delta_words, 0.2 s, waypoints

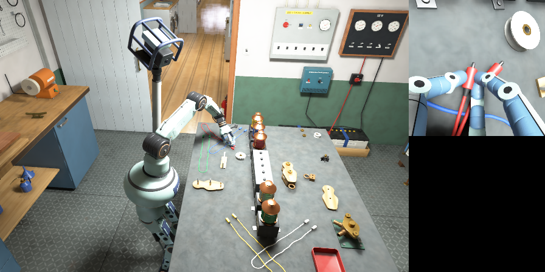R 208 1181 1604, 40 76 -52, -72 -9 -68, 6, tips 0 -23 145, 8 -1 149, -1 2 147. Base. Camera 1196, 1 57 82, 100 -1 0

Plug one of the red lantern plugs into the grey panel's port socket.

R right 1 down 8 near 3 tipleft 1 open 22t500523489i463484468m529483473 B500500500
